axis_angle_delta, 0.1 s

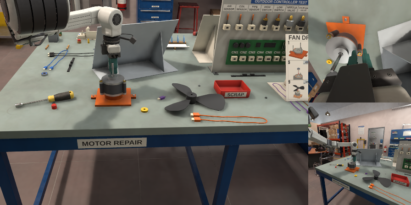R 866 -4 989, 0 0 -100, 89 45 0, 19. Base. Camera -205 -300 1479, 86 9 -51, 12 -99 4

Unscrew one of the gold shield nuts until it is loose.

position: 0.0 -0.1 0.0; rotation: 0.00 0.00 -1.00 6.0; gripper: 2.4
base: 0.0 0.0 0.0
